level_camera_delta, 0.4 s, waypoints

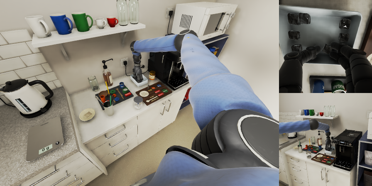R -20 708 919, 1 100 -1, 53 -1 -85, 25, tips 0 -24 177, 15 23 178, -15 23 178. Base. Head -34 44. Camera 740, 0 70 72, 100 0 0

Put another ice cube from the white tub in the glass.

R497506503501500500499t500499500i500501500m500500500 E500500
